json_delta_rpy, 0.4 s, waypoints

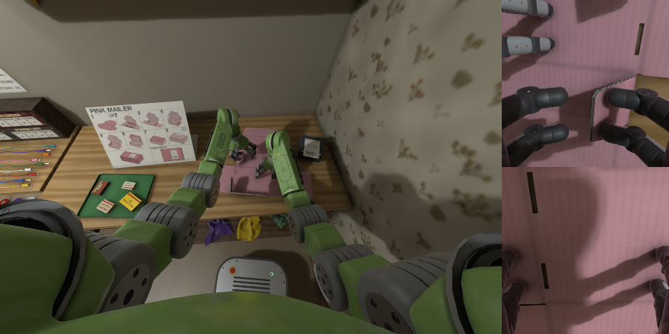R 547 -66 15, 1 0 -100, 1 100 0, 126, tips 18 -73 147, 18 75 146, -18 75 147, -18 -73 147. L 620 70 52, -1 -26 -97, 0 97 -26, 31, tips 19 25 130, 18 -22 129, -18 -23 129, -18 23 129. Base. Camera 98 5 775, 54 4 -84, 7 -100 0

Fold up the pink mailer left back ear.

{"right": {"position": {"x": -3.5, "y": -0.8, "z": -17.4}, "rotation": {"roll": 0.2, "pitch": 0.3, "yaw": 0.4}, "grip": 0.93, "thumb": {"thumb_x": -1.8, "thumb_y": 10.5, "thumb_z": 3.2}, "index": {"index_x": 0.0, "index_y": -6.8, "index_z": 2.9}, "middle": {"middle_x": 0.0, "middle_y": -1.9, "middle_z": 0.7}, "ring": {"ring_x": 0.0, "ring_y": 3.9, "ring_z": 2.0}}, "left": {"position": {"x": 1.1, "y": -35.8, "z": -35.1}, "rotation": {"roll": 7.0, "pitch": -0.3, "yaw": -0.1}, "grip": 0.32, "thumb": {"thumb_x": 0.0, "thumb_y": 3.5, "thumb_z": 1.0}, "index": {"index_x": 0.0, "index_y": -5.4, "index_z": 1.5}, "middle": {"middle_x": 0.0, "middle_y": -5.4, "middle_z": 1.5}, "ring": {"ring_x": 0.0, "ring_y": 7.1, "ring_z": 1.5}}, "base": {"forward": -0.1, "left": 0.2, "turn_left": 0.0}}
